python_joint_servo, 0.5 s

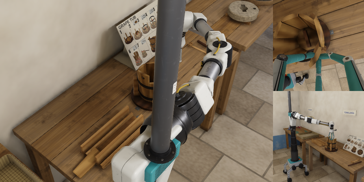R joints 54 80 -64 44 -79 78 -83, 436 -744 222, 10 10 -99, -71 -69 -14, 7, tips 0 -18 199, 6 3 198, -4 3 197. Torso joints 526. Base. Camera -343 459 1459, 46 -54 -71, -76 -65 0
arm.servo_j([0.945, 1.397, -1.112, 0.769, -1.386, 1.363, -1.457])
arm.gripper.move(0.007)
arm.move_thumb(0.000, -0.018, 0.199)
arm.move_index(0.006, 0.003, 0.198)
arm.move_middle(-0.004, 0.003, 0.197)
torso.move(0.526)
base.move(0.000, 0.000, 0.000)

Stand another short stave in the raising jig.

arm.servo_j([0.930, 1.390, -1.116, 0.766, -1.385, 1.344, -1.444])
arm.move_thumb(-0.001, 0.003, 0.192)
arm.move_index(0.000, -0.011, 0.193)
arm.move_middle(0.005, -0.014, 0.190)
